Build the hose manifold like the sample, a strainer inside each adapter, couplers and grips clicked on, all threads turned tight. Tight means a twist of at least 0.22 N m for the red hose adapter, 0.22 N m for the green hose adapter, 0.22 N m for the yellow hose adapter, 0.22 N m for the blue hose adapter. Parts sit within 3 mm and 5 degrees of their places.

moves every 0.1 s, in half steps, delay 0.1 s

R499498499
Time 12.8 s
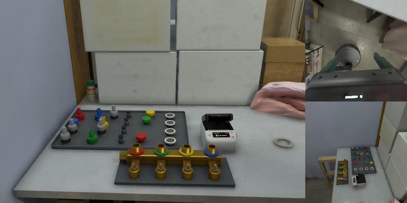C524 R649547313500600500595500532110e631461227

B502501500
B507502500
R499500499 B514504500
B521506500
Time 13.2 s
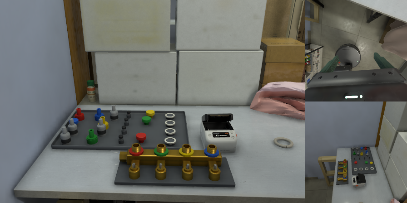C524 R648547314500600500595500532110e630461228

B527508500
B533510500
B539512501
B545514501
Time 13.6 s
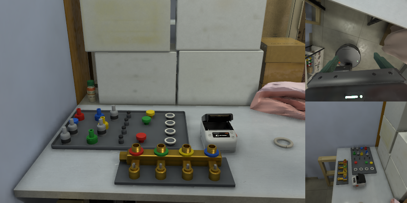C524 R640547325500600500595500532110e623461237

B550515500
B554517500
B558518501
B562519501
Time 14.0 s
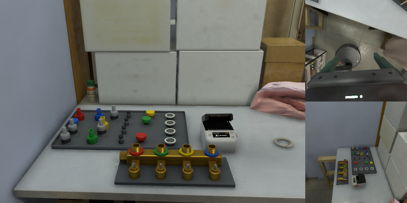C524 R626547345500600500595500533110e610461255

B564519500
B566520500
B567520501
B568521501
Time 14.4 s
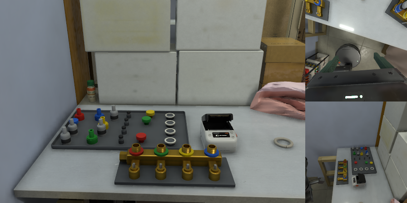C524 R608547369500600500594500533110e592461279

B568521500
B568520500
B566520501
B564520501
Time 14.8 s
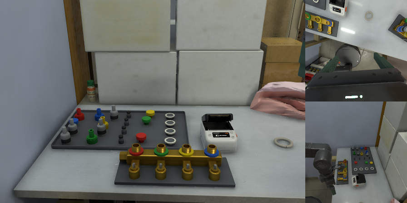C524 R590547394500600500594500533110e574461305

B561519500
B557517500
B553516501
B549515501
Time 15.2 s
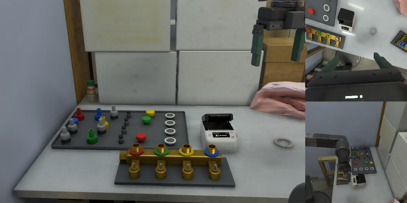C524 R573547417500600500594500533110e557461328

B544513500
B538511500
B532510500
B526508500
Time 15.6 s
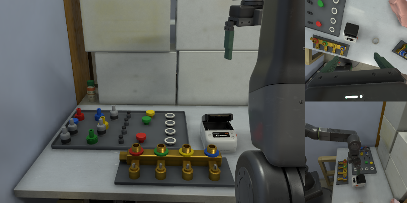C524 R562547432500600500594500533110e545461344

B520506500
B513504500
B506502500
hold
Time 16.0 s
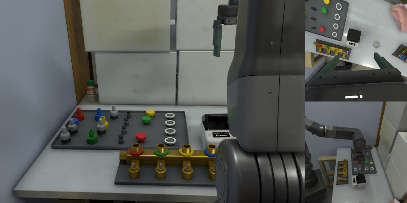C524 R557547439500600500594500533110e539461352

hold
hold
hold
hold
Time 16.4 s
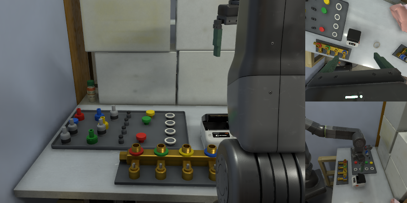C524 R557547439500600500594500533110e539461352

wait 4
E497500
E481502
E453506
E419511
E389515
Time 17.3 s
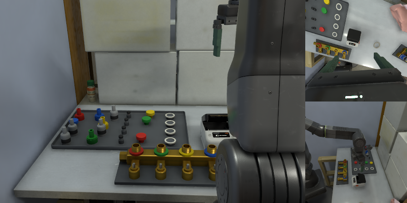C524 R557547439500600500594500533110e539461352

E369517
E364518
E372516
E394514
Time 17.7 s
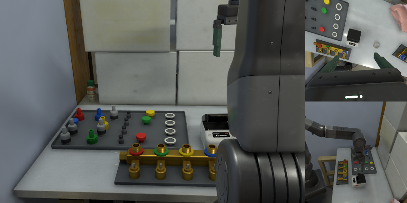C524 R557547439500600500594500533110e539461352

E428509
hold
hold
hold
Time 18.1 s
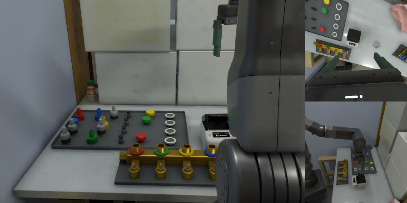C524 R557547439500600500594500533110e539461352

hold
hold
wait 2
R475516498500500500460
R449536501500500500460
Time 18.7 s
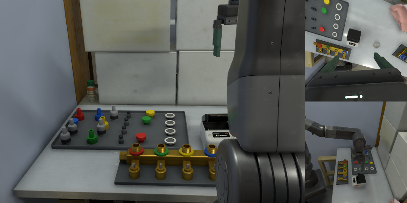C524 R557547439500600500594500533110e539461352

R427552502500500500460
R417560502
R413564501500500500460
R413566501502502500469
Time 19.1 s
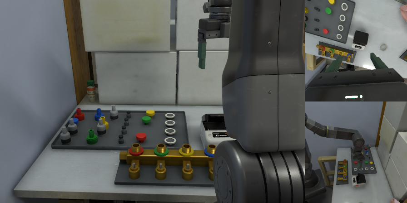C524 R542558439500600500594500533078e535462355

R415568502
R421572501
R431580502500500502500
R440588502
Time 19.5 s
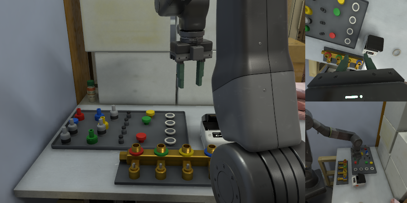C524 R524573440501600500595499532047e529464362

R453594500
R467594500
R484578499
R494556499
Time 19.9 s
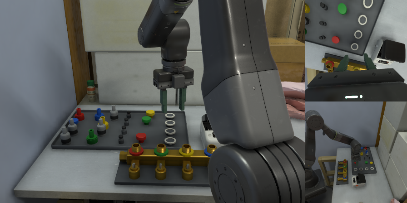C524 R513594441500600500595500532047e521470375

R500528498
R500506498
R500498498500502500500
hold
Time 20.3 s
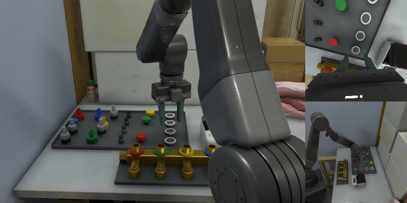C524 R512602441500600500595500532047e518473379

hold
R502498498
hold
R502496498
R501496496
hold
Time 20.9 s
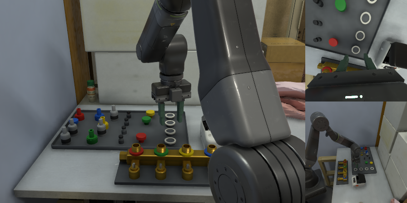C524 R512601440500600500595500531047e518473379

hold
hold
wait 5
R500524498
R500550498
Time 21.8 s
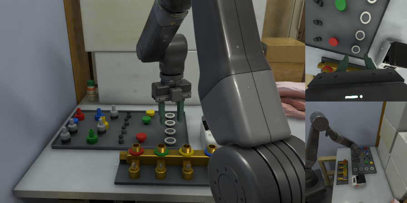C524 R512602440500600500595500531047e519473379

R500562500
R500560498
R500548498
R500532498
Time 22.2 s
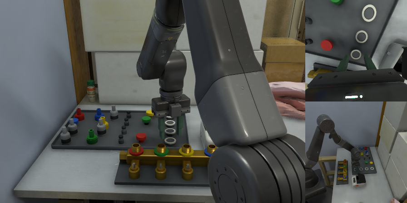C524 R512615440500600500595500531047e515479387

R502514498
hold
hold
hold
hold
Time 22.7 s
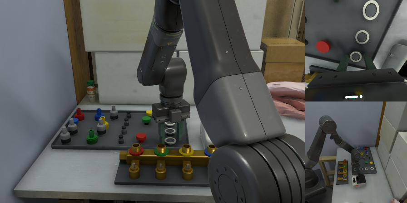C524 R512618440500600500595500531047e514481390

hold
R498500500
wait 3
R500498498500500500460
R500498498500500500460
R500498500500500500460
hold
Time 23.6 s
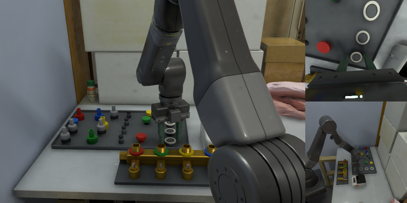C524 R512618440500600500595500531047e514481390

R502500498500500500461
hold
R502494498
R502484498
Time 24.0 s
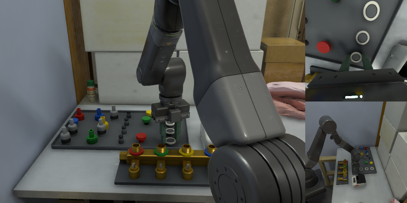C524 R512618440500600500595500531035e514481390

R500470498
R500458498
R504440497
R509420492
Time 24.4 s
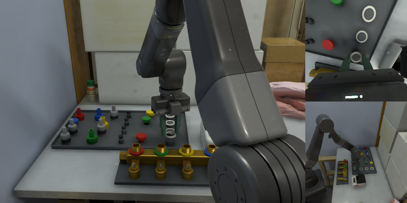C524 R512611440500600500595500531035e515478386

R519410479
R534416462500498500500
R547434445
R560456435
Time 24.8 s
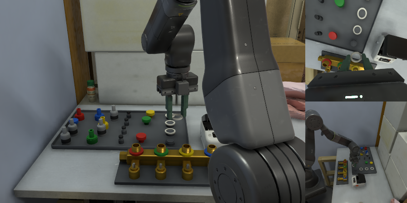C524 R518592434500600501595500532035e522469372

R567478428
R570496423
R565514428500498500500
R556534438
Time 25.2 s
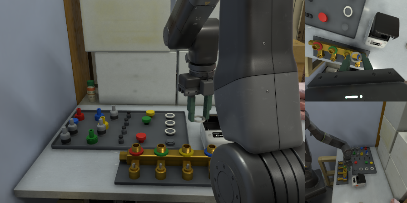C524 R530589421500600501595500532035e531463357

R539546457
R521548478
R507536493
R502516498
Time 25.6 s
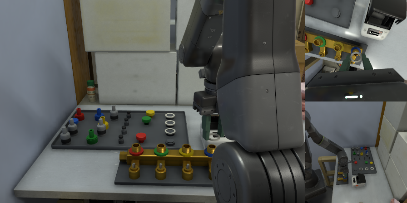C524 R540599411500600500594500533035e533463358

hold
hold
hold
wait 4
R498514498
